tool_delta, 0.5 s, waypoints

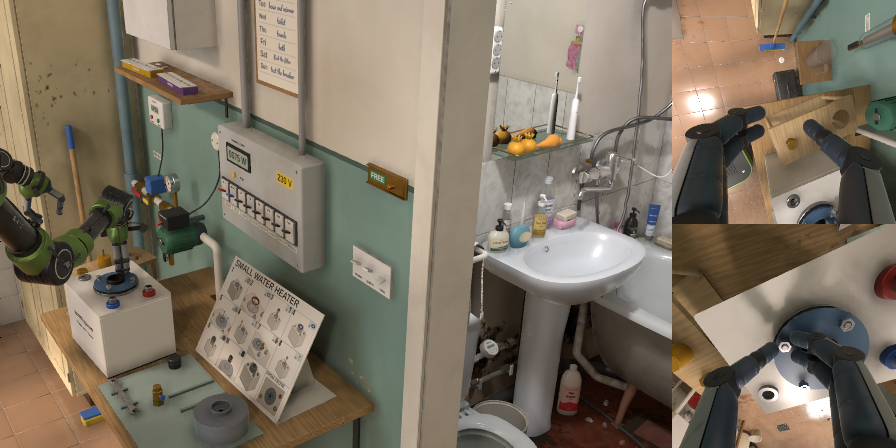R -607 970 1908, 0 100 -1, 37 -1 -93, 12, tips 0 -15 146, 12 15 147, -12 14 147. L -867 886 2090, 11 94 33, 91 -22 35, 42, tips 0 30 146, 12 -28 146, -12 -29 147. Base. Camera 1207, 0 40 92, 100 -1 0

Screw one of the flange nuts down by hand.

R499499501501501360489t500504500i500493500m500495500 L500500500500500500501t500500499i500500500m500500500 B500500500
